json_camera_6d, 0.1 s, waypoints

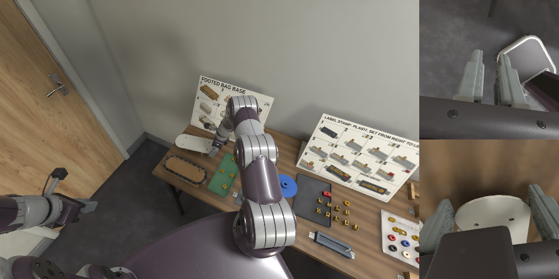R 22 44 1031, -30 52 80, -26 77 -59, 92. L -377 203 581, 13 25 96, 94 27 -20, 18. Base. Head -23 53. Camera 880, 0 -60 -80
{"right": {"position": [0.022, 0.044, 1.031], "rotation": [0.919, 0.383, 0.092, -0.261, 0.766, -0.587], "gripper": 0.092}, "left": {"position": [-0.377, 0.203, 0.581], "rotation": [0.311, -0.929, 0.201, 0.942, 0.273, -0.195], "gripper": 0.018}, "base": [0.000, 0.000, 0.000], "head": [-0.398, 0.921]}

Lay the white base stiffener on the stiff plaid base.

{"right": {"position": [0.018, 0.032, 0.998], "rotation": [0.919, 0.384, 0.093, -0.260, 0.766, -0.588], "gripper": 0.083}, "left": {"position": [-0.377, 0.204, 0.581], "rotation": [0.304, -0.932, 0.197, 0.944, 0.266, -0.194], "gripper": 0.018}, "base": [0.000, 0.001, 0.001], "head": [-0.391, 0.920]}
